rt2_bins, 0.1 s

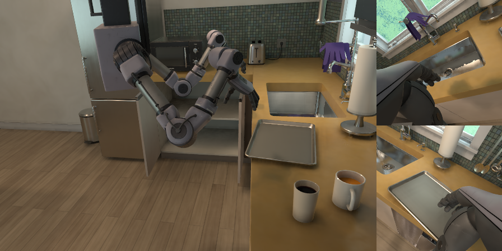R 454 -252 1121, -8 28 -96, 97 -21 -15, 96, tips 15 -11 123, 26 104 124, 5 106 125, -16 105 122, -39 101 104. L 580 226 1125, 0 0 -100, -100 0 0, 96, tips 15 12 123, 26 -105 124, 5 -106 125, -16 -106 122, -40 -102 103. Base. Camera 91 -1323 1528, 12 91 -41, 99 -16 -6

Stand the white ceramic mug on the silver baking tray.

0 133 124 128 147 136 114 0 128 128 128 128 128 128 128 128 128 128 128 128 128 129 128 128 128 128 128 128 128 0 128 128 128 128 128 128 128 128 128 128 128 128 128 128 128 128 128 128
